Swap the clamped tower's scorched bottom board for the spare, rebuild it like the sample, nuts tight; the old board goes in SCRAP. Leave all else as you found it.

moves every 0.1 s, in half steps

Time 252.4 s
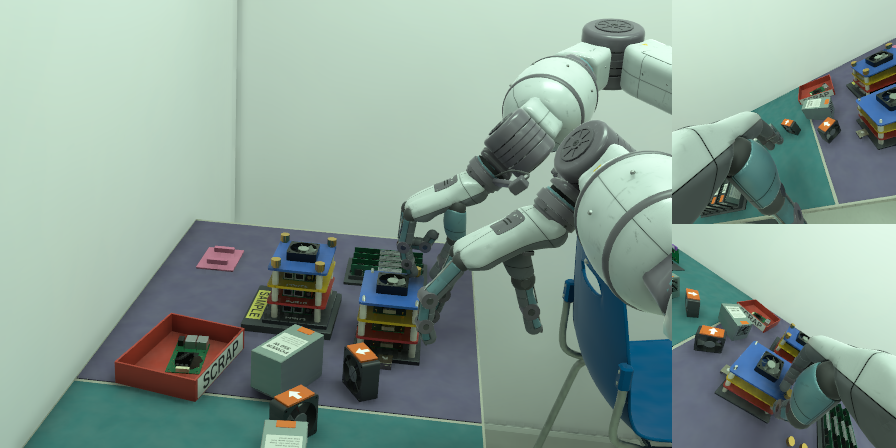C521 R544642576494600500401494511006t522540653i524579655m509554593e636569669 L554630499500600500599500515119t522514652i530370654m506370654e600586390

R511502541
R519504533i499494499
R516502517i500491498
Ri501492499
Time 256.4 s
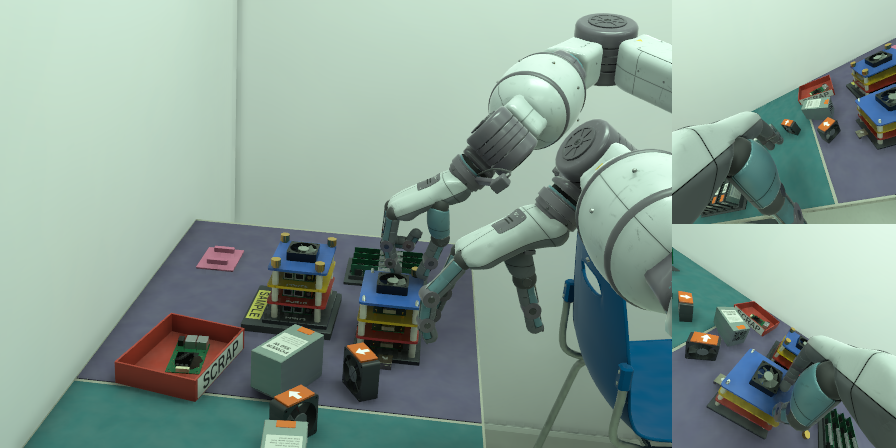C521 R538643574495600501401495511008t521537653i524578655m509554593e631566666 L554630499500600500599500515119t522514652i530370654m506370654e600586391

R539500516t501502500
R519498533t499500500
R513500539
R516504538t499499500
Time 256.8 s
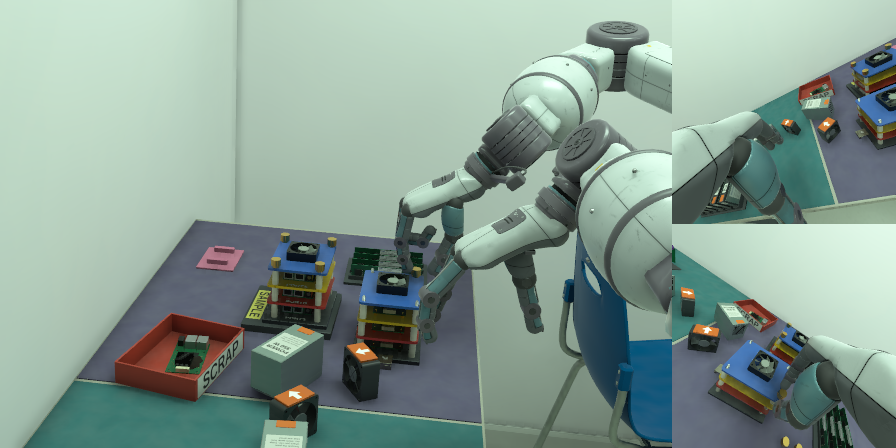C521 R543642579494600501401494511009t522539653i523583656m509554593e639570670 L554630500500600500599500515119t522514652i530370654m506370654e600586390

R490504528i500494499
R461500511i500494499e481498492
R462500487i500498500
R481504467i500501500
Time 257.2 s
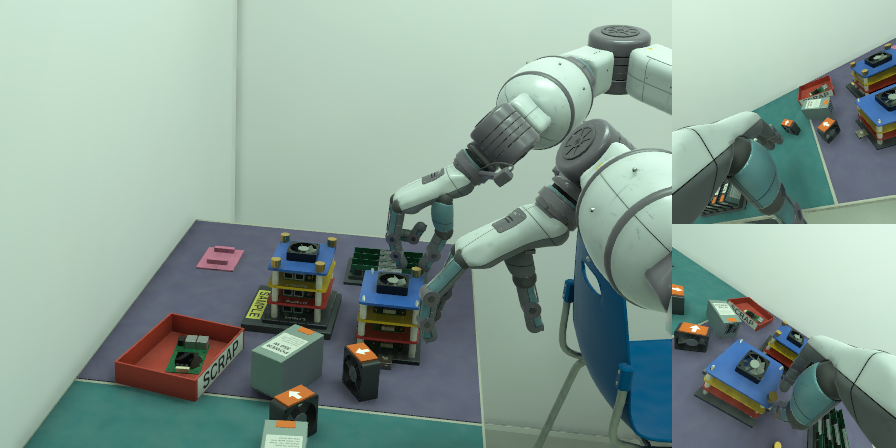C521 R539643582495600500401495511006t522539653i524577655m509554593e638571670 L554630500500600500599500515119t522514652i530370654m506370654e600586391

R483500457i500501500
R483498457
R509498471t507508499
R540500491t504509499
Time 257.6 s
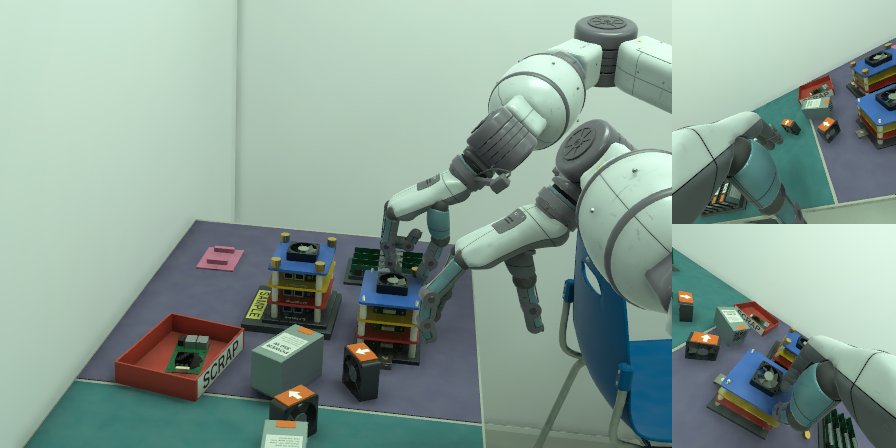C521 R538643574495600501401495511009t521537653i524578655m509554593e631567666 L554630499500600500599500515119t522514652i530370654m506370654e600586391

R541500516t501503500
R521498533t499500500
R513500539
R518504537
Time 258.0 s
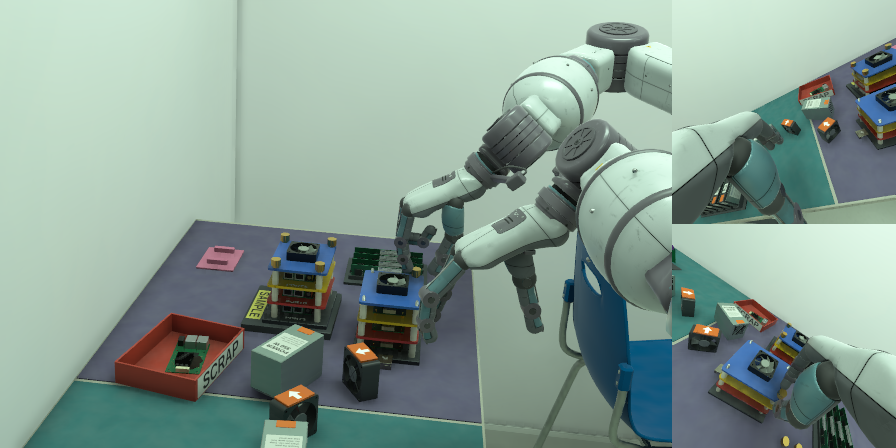C521 R543642579494600501401494511009t522539653i523583656m509554593e639571671 L554630500500600500599500515119t522514652i530370654m506370654e600586390

R518504524t499499500i500493499
R510500509i501493499
Ri501496499
Ri500500499
